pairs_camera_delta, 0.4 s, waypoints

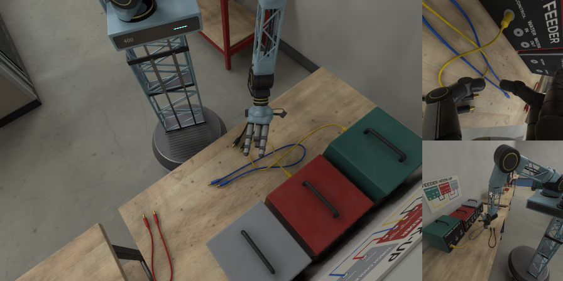R 212 16 1069, 6 92 38, -38 38 -84, 26, tips 0 -26 157, 30 125 157, 0 24 160, -30 122 159. Base. Camera 1952, -11 -46 -88

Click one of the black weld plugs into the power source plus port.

position x=-26 y=-21 z=+24 rotation rx=-2.1 ry=+36.1 rz=+25.5 grip=+1 thumb thumb_x=+0 thumb_y=+0 thumb_z=+0 index index_x=+0 index_y=+0 index_z=+1 middle middle_x=+0 middle_y=+0 middle_z=+0 ring ring_x=+0 ring_y=+4 ring_z=-3 | base forward=+0 left=+0 turn_left=+0.0
